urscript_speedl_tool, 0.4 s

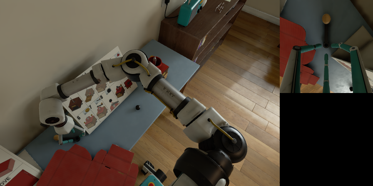R -312 865 268, 0 100 0, 47 0 88, 40, tips 0 -26 200, 23 14 200, -23 13 200. Base. Camera 919, 2 85 53, 100 -3 0

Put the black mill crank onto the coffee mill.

speedl(in_tool([0.002, -0.002, 0.075, 0.01, -0.02, 0.01]), a=5)
rq_move(197)
set_thumb([0.000, 0.000, 0.000])
set_index([0.000, 0.000, 0.000])
set_middle([0.000, 0.000, 0.000])
set_base([0.000, 0.000, 0.000])
